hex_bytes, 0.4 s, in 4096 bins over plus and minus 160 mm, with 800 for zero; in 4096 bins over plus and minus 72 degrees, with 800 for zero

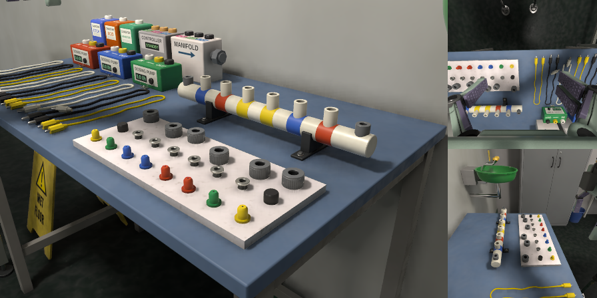R -292 58 660, 0 100 0, -69 0 72, 120. Base. Camera 1099, -1 43 90, 100 2 0

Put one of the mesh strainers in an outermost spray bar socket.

8008008008008008000018527AF800
